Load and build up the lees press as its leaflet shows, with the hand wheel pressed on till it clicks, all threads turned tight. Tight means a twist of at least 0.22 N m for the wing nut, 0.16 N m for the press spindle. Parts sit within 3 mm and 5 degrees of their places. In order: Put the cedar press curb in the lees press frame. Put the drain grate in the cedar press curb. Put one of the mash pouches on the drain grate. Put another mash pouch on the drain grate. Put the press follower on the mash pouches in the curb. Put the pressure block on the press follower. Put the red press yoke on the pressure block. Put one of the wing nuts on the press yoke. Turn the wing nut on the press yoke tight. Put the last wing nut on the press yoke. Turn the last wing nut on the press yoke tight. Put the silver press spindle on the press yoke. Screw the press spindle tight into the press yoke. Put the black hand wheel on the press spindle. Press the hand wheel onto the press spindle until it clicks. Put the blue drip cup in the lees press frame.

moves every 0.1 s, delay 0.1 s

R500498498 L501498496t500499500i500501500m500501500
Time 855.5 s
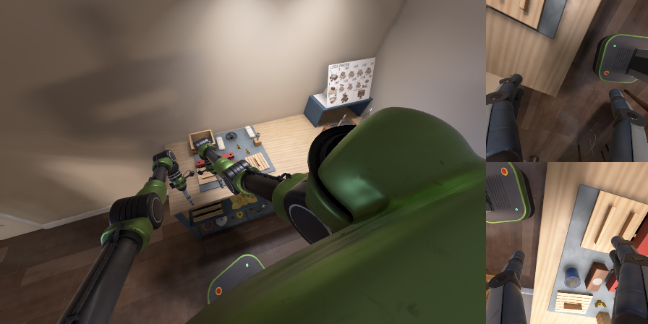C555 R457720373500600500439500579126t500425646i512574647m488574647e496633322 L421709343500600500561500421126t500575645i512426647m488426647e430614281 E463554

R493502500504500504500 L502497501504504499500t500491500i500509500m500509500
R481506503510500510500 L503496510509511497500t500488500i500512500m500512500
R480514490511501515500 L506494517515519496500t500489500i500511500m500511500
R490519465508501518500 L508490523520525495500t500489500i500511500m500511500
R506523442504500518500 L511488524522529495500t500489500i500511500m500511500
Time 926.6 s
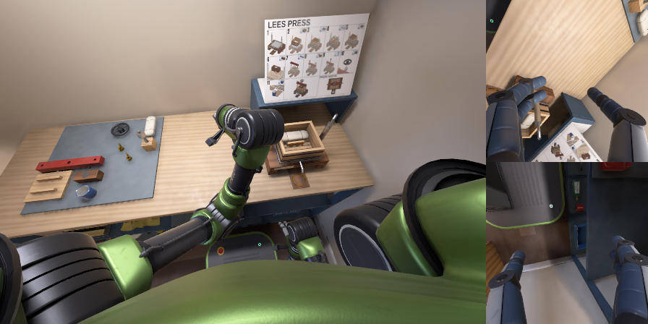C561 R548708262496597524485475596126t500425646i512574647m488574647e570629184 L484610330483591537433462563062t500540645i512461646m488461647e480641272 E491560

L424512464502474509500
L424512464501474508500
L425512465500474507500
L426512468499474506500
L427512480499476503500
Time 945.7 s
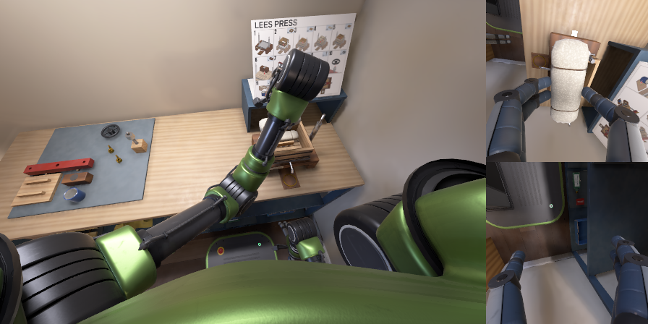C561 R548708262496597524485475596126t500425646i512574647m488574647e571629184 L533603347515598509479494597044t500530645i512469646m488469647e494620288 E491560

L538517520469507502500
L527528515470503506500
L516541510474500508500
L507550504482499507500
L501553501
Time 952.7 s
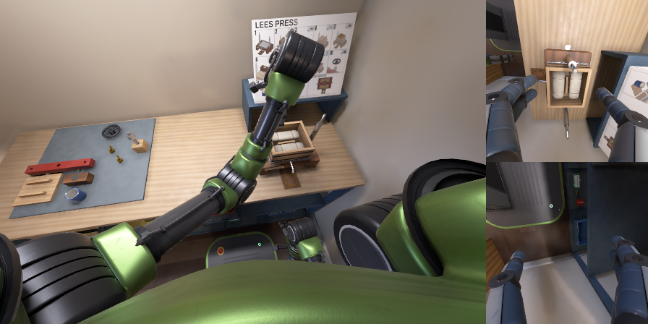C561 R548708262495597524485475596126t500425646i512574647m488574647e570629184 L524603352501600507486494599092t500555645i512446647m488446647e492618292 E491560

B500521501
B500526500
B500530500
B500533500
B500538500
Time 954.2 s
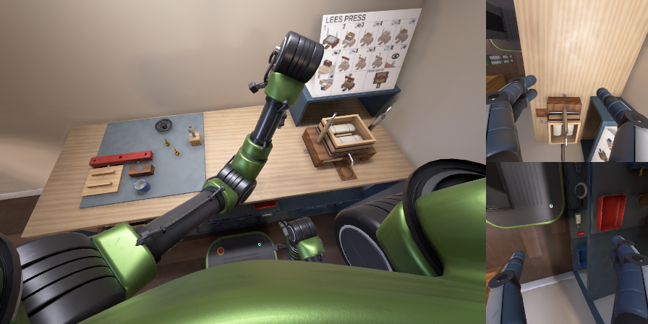C561 R548708262496597524485475596126t500425646i512574647m488574647e574629185 L524602352501600507486494599092t500555645i512446647m488446647e496618292 E491560

B499570501
B500571500
B500572500
B500573500
B500574500
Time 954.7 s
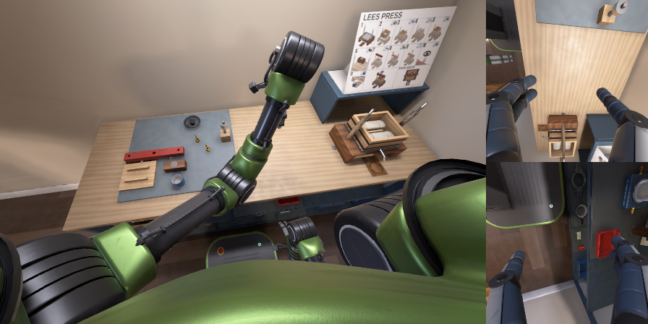C561 R548708262496597524485475596126t500425646i512574647m488574647e574629185 L524602352501600507486494599092t500555645i512446647m488446647e497618293 E491560

B499574500
B499574500
L499499498501500500500 B500573500
B500573500
B500572500
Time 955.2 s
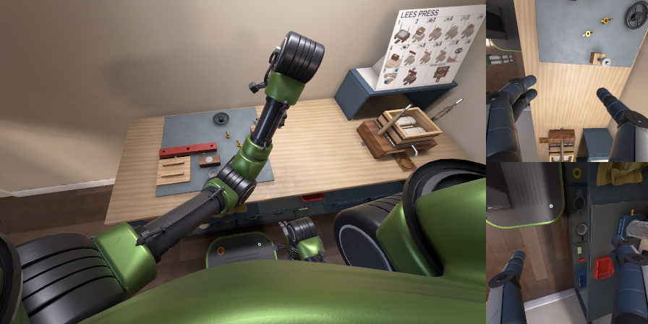C561 R548708262496597524485475596126t500425646i512574647m488574647e575629185 L524602352501600507486493599092t500555645i512446647m488446647e497618293 E491560

B500570500
B500568500
B499566500
B499564500
B500562501
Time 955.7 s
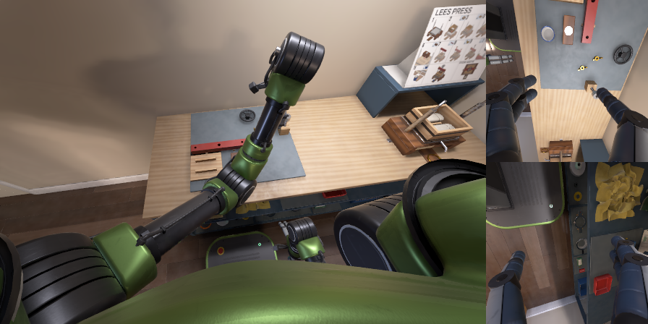C561 R548708262496597524485475596126t500425646i512574647m488574647e574629185 L524603352501600507486493599092t500555645i512446647m488446647e497618292 E491560

B500559501
B500556500
B500553500
B500549500
B499545500
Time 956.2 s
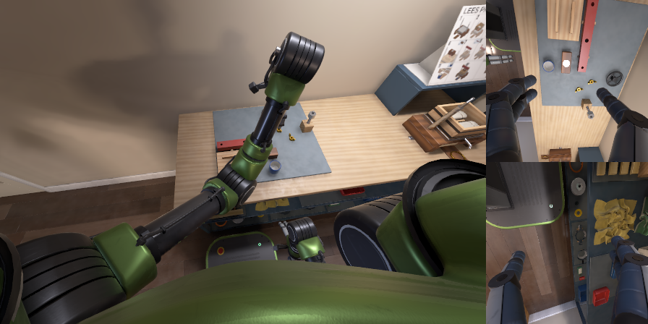C561 R549708262496597524485475596126t500425646i512574647m488574647e573629185 L524602352501600507486493599092t500555645i512446647m488446647e496618292 E491560

B499542500
B500538500
B500534500
B500530500
B500525500
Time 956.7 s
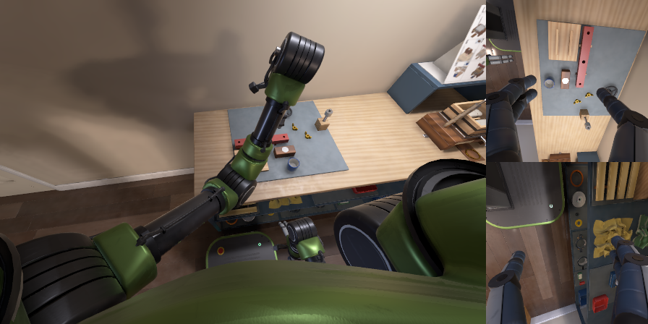C561 R549708262496597524485475596126t500425646i512574647m488574647e573629185 L524602352501600507486493599092t500555645i512446647m488446647e495618292 E491560

B500520500
B500516500
B500511500
B500506500
hold
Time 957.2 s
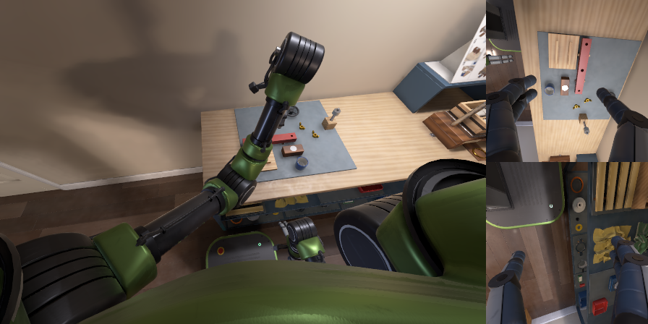C561 R549708262496597524485475596126t500425646i512574647m488574647e571629185 L524602352501600507486493599092t500555645i512446647m488446647e494618292 E491560

hold
hold
hold
hold
L497515499
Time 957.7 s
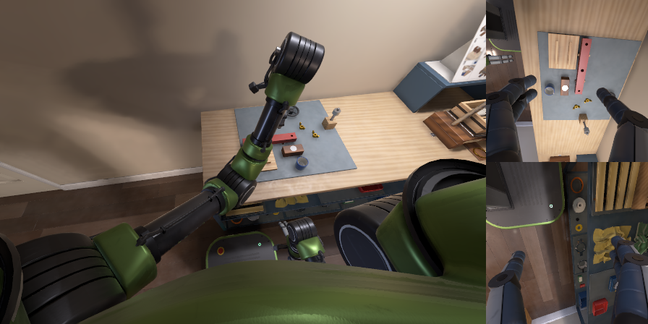C561 R548708262496597524485475596126t500425646i512574647m488574647e570629184 L524602352501600507486493599092t500555645i512446647m488446647e493618292 E491560

L496532499499500500500
L494554498498499500500
L493566498497499500500
L492576498497499500500
L492578498497499501500
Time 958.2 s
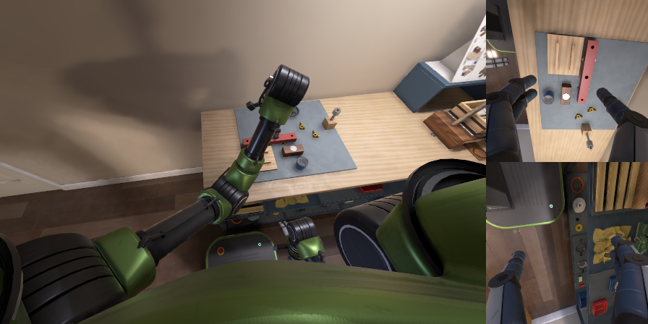C561 R548708262496597524485475596126t500425646i512574647m488574647e570629184 L522622352501600505486496599092t500555645i512446647m488446647e487627286 E491560

L492577498497500501500
L492572498498500500500
L493559499498500500500
L495542499
L497523499
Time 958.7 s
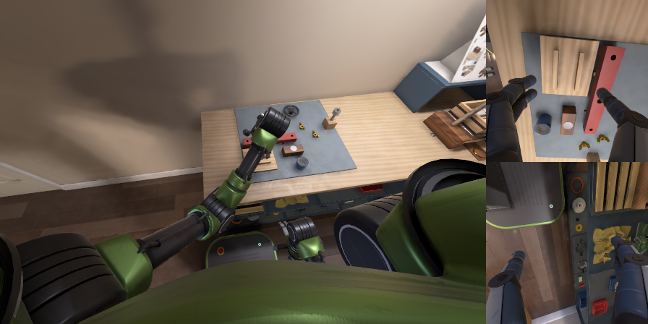C561 R548708262496597524485475596126t500425646i512574647m488574647e570629184 L519653351500600500485500599092t500555645i512446647m488446647e477641276 E491560

L498510499
hold
hold
hold
L499511499500499500500
L500522499
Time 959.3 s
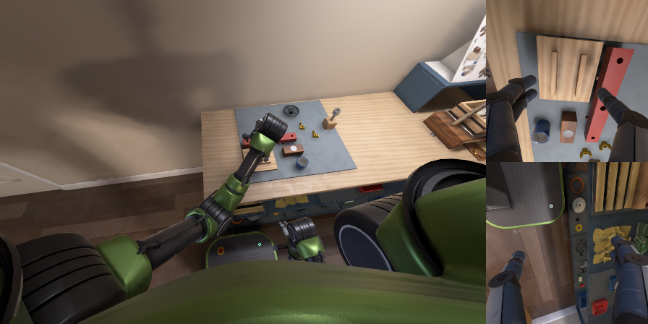C561 R548708262496597524485475596126t500425646i512574647m488574647e570629184 L519658351500600500485500599092t500555645i512446647m488446647e475643274 E491560

L500532499
L500534500
L499531500
L499524499
L499514499
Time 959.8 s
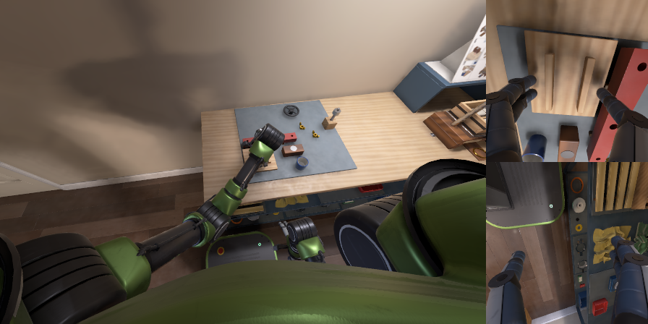C561 R548708262496597524485475596126t500425646i512574647m488574647e570629184 L519671352500600500484500599092t500555645i512446647m488446647e472645271 E491560

hold
hold
L499500499
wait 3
L500500499
L500501499
hold
hold
L499490500500500500500
L499479500
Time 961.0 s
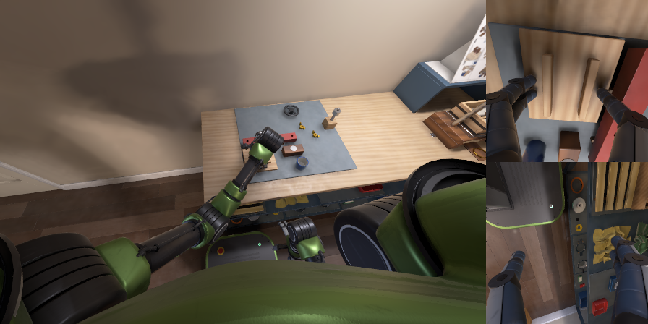C561 R548708262496597524485475596126t500425646i512574647m488574647e570629184 L519674352500600500484500599092t500555645i512446647m488446647e472646270 E491560

L500468500
L499465499
L499468499
L499473499
L499483499
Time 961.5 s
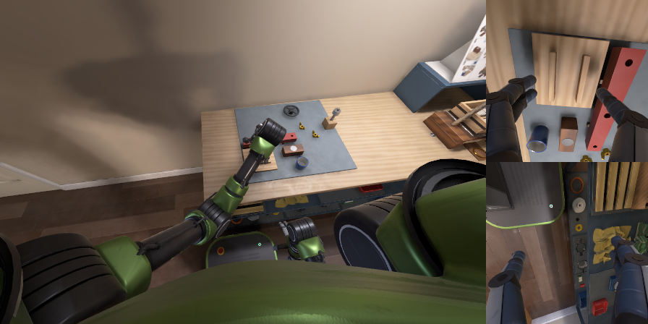C561 R548708262496597524485475596126t500425646i512574647m488574647e570629184 L519662352500600500484500599092t500555645i512446647m488446647e474644273 E491560

L499491499
hold
hold
hold
L499511499
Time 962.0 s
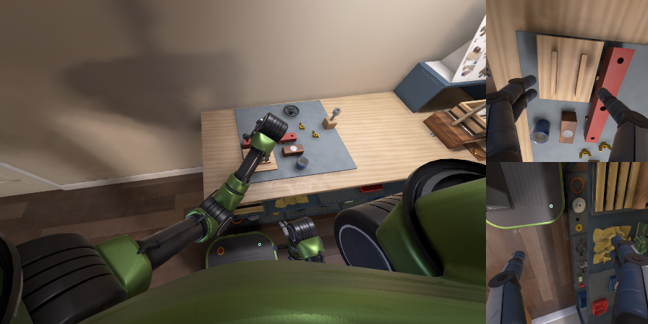C561 R548708262496597524485475596126t500425646i512574647m488574647e570629184 L519658351500600500484500599092t500555645i512446647m488446647e475642274 E491560

L499523499
L499532499
L499534499
L499530500
L500524500
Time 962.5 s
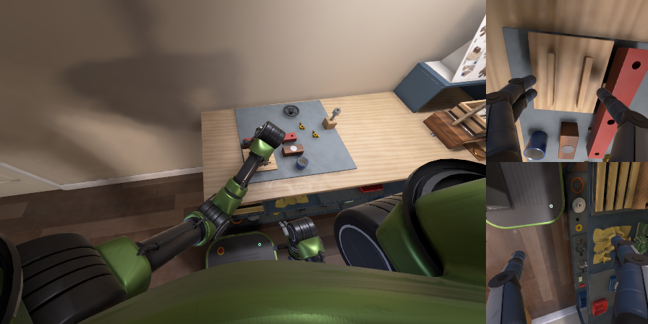C561 R548708262496597524485475596126t500425646i512574647m488574647e570629184 L519669352500600500484500599092t500555645i512446647m488446647e473645271 E491560

L499515499
L499506499500500499500
L499501499
hold
hold
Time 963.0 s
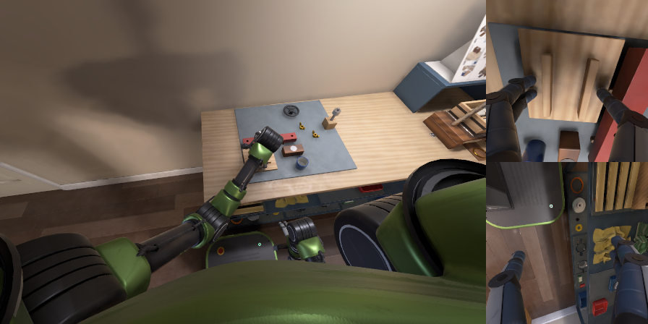C561 R548708262496597524485475596126t500425646i512574647m488574647e570629184 L519674352500600499484501599092t500555645i512446647m488446647e472646270 E491560

Lt500495500i500505500m500505500
hold
Lt500495500
Lt500495500i500505500m500505500
Lt500495500i500505500m500505500
Lt500495500i500505500m500505500
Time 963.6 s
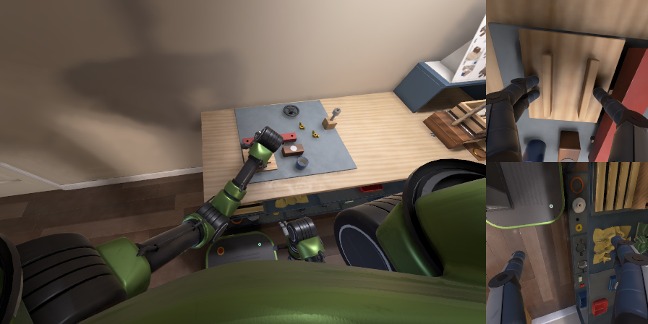C561 R548708262496597524485475596126t500425646i512574647m488574647e570629184 L519674352500600499484501599081t500549645i512451647m488451647e472646270 E491560

Lt500495500i500505500m500505500
Lt500495500i500505500m500505500
Lt500495500i500505500m500505500
Lt500495500i500505500m500505500
Lt500500501i500505500m500505500
Li500501500m500501500
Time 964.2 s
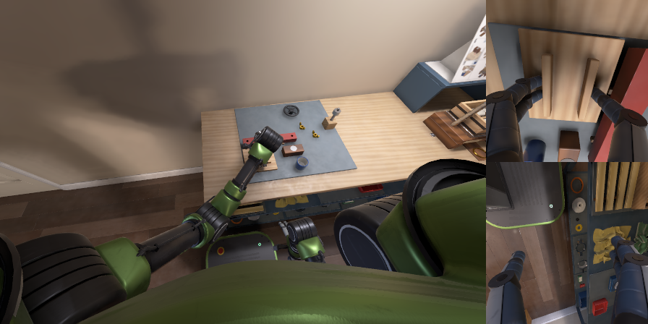C561 R548708262496597524485475596126t500425646i512574647m488574647e570629184 L519674352500600500484501599069t500543645i512457646m488457647e472646270 E491560

Lt500487498i500509499m500509499
Lt500473494i500519497m500519497
Lt500463489i500527495m500527495
Lt500465490
L500491499i500529494m500529494
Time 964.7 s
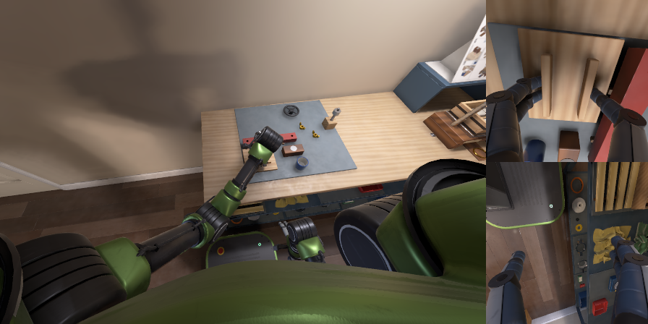C561 R548708262496597524485475596126t500425646i512574647m488574647e570629184 L519674352500600499484501599065t500540645i512459646m488459646e472646270 E491560

L500475499t500465490
L506454501
L514436502
L525428505
L537427508
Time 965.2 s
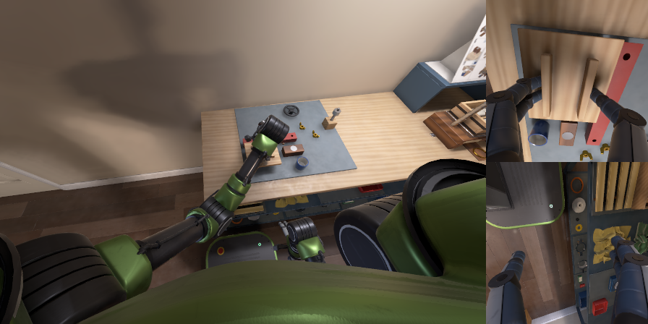C561 R548708262496597524485475596126t500425646i512574647m488574647e570629184 L522658352501600500484500599064t500540645i512459646m488459646e476642274 E491560

L546430510
L550432510
L551432510
L550433510
L550433510
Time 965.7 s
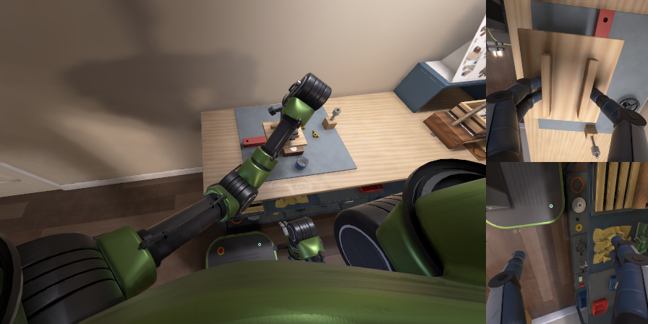C561 R548708262496597524485475596126t500425646i512574647m488574647e570629184 L543627357500600499484501599064t500540645i512459646m488459646e494622287 E491560

L548435510
L542443508
L532455506
L521471503
L510485502
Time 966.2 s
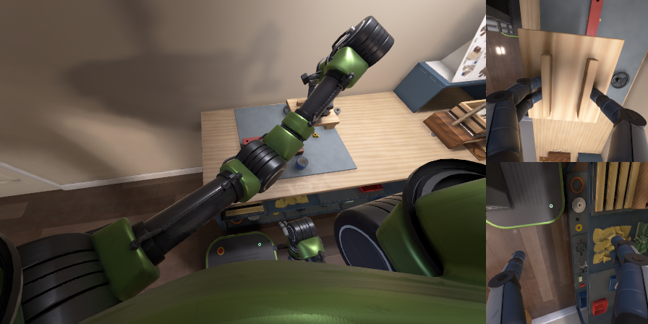C561 R548708262496597524485475596126t500425646i512574647m488574647e570629184 L562603362500600499484501599064t500540645i512459646m488459646e509592294 E491560

L502494500
hold
hold
hold
B500499500
B500496500
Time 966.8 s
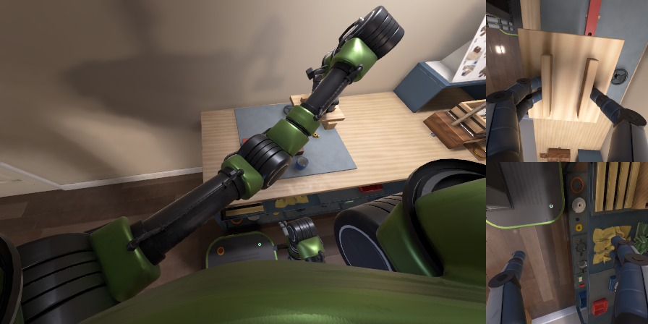C561 R548708262496597524485475596126t500425646i512574647m488574647e570629184 L564600362500600499484501599064t500540645i512459646m488459646e510587294 E491560

B500493500
B500489500
B500484500
B500480500
B500477501
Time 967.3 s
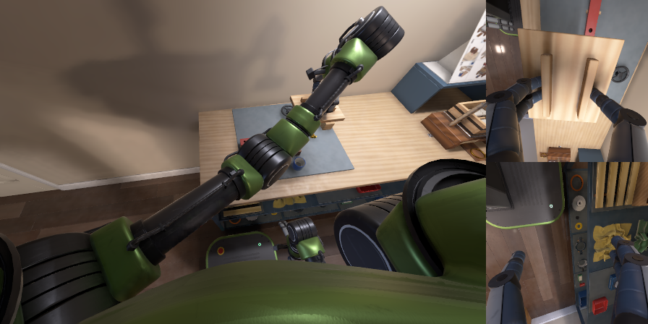C561 R549708262496597524485475596126t500425646i512574647m488574647e571629184 L564600362501600500484501599064t500540645i512459646m488459646e511587294 E492560

B500474501
B500470500
B501466500
B501463501
B500460501
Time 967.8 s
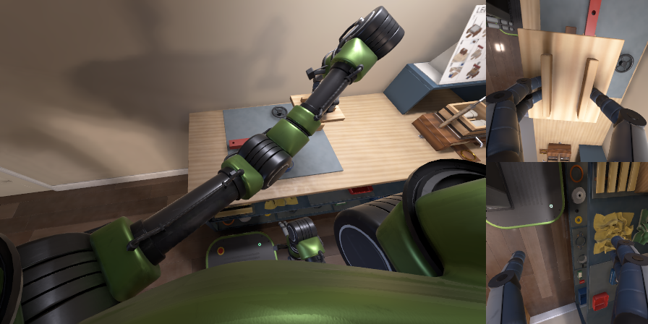C561 R549708262496597524485475596126t500425646i512574647m488574647e571629184 L564600362501600500484501599064t500540645i512459646m488459646e511587294 E491560

L500499499 B500457500
B500454500
B500452501
B500449501
B501446501
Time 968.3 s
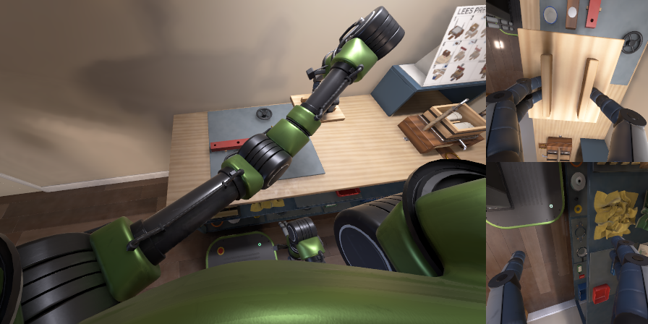C561 R548708262496597524485475596126t500425646i512574647m488574647e570629184 L564601362500600500484501599064t500540645i512459646m488459646e511586294 E491560

B501444501
B500443500
B500441500
B500439501
B501438501
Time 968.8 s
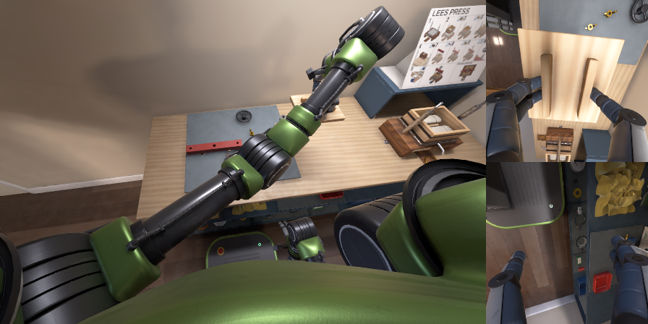C561 R548708262496597524485475596126t500425646i512574647m488574647e570629184 L564601362500600499484501599064t500540645i512459646m488459646e510587294 E491560

B501437501
B500436501
B500435501
B500435501
B500435501
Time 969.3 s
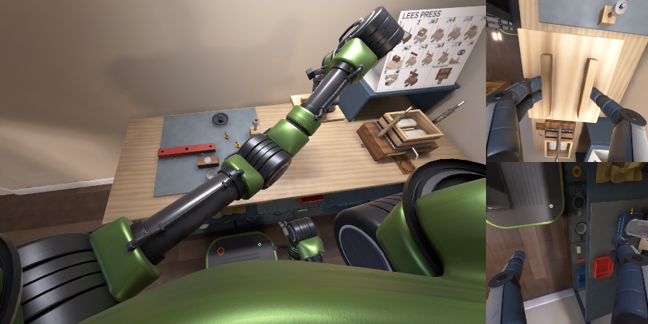C561 R548708262496597524485475596126t500425646i512574647m488574647e570629184 L564601362500600499484501599064t500540645i512459646m488459646e510587294 E491560

B501435501
B501435501
B500436500
B500436500
B501437501
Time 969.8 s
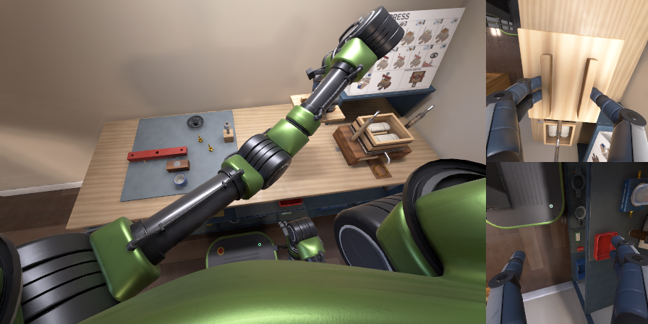C561 R548708262496597524485475596126t500425646i512574647m488574647e570629184 L564601362500600499484501599064t500540645i512459646m488459646e510587294 E491560

B501439501
B500441501
B500443501
B500444501
B500446500
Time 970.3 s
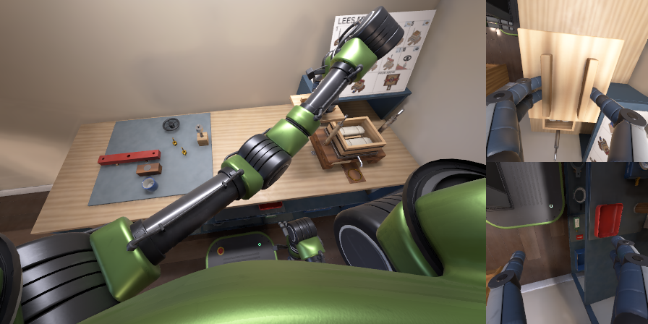C561 R548708262496597524485475596126t500425646i512574647m488574647e570629184 L564601362500600499484501599064t500540645i512459646m488459646e510587294 E491560

B500449500
B501451501
B501454501
B500457501
B500460500
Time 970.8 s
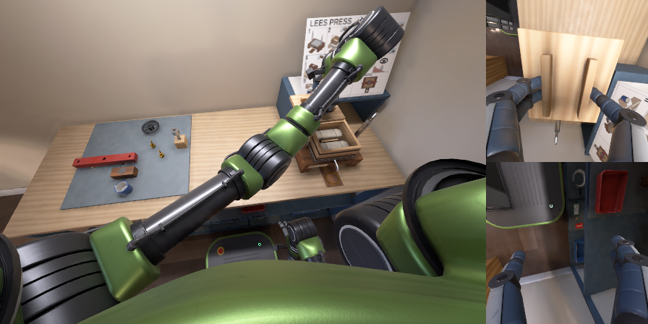C561 R548708262496597524485475596126t500425646i512574647m488574647e570629184 L563601362500600500484501599064t500540645i512459646m488459646e510587294 E491560

B500463500
B500466501
B500470501
B501473500
B501477500
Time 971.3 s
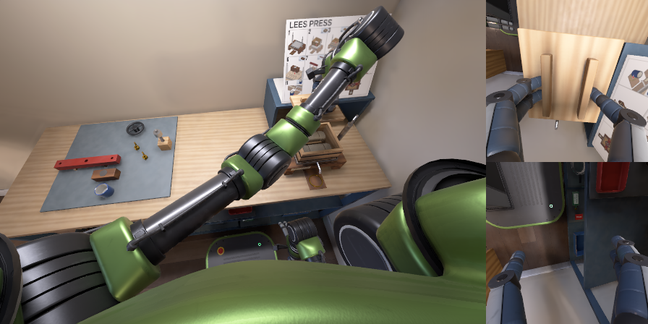C561 R548708262496597524485475596126t500425646i512574647m488574647e570629184 L563601362500600500484501599064t500540645i512459646m488459646e510587294 E491560

B500481500
B500485500
B500488500
B500492500
B500496500
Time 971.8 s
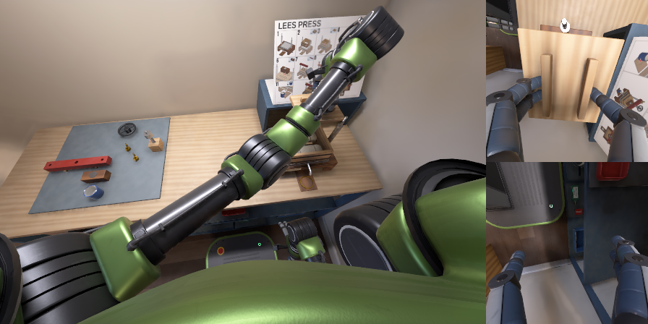C561 R548708262496597524485475596126t500425646i512574647m488574647e570629184 L563601362500600500484501599064t500540645i512459646m488459646e510587294 E491560

hold
hold
hold
hold
hold
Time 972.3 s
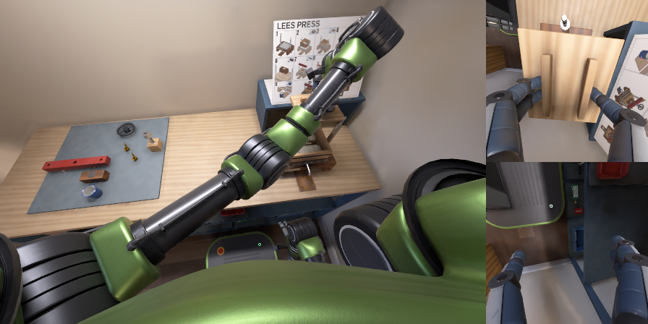C561 R548708262496597524485475596126t500425646i512574647m488574647e571629184 L564601362501600499484501599064t500540645i512459646m488459646e510587294 E491560

L506512493500501500500
L511525487
L511541487500501500500
L507549491500501500500
L502555496
